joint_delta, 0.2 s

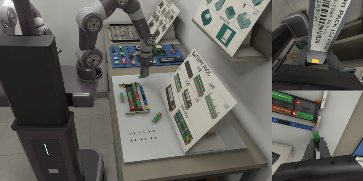R joints 62 6 38 107 1 29 -5, 207 -463 76, 0 1 -100, 85 53 1, 17. L joints 2 31 25 80 22 55 -132, 472 132 87, -15 -31 -94, 90 -43 0, 59. Torso joints 692. Base. Camera -861 -362 781, 79 -4 -61, -3 -100 4

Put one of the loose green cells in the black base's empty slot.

R515474507537516492677495 L500500500500500500500490 B500500500
